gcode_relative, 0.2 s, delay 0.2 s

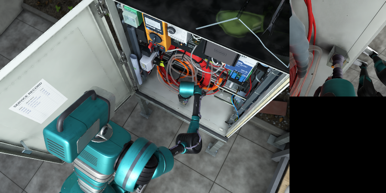R 514 -156 42, 0 -5 -100, -73 -69 4, 0. Camera 86 -318 1347, 24 27 -93, 52 -85 -12

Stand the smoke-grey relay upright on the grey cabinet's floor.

G91 G1 X0.0 Y0.0 Z0.0 A0.0 B0.0 C0.0 S40.0
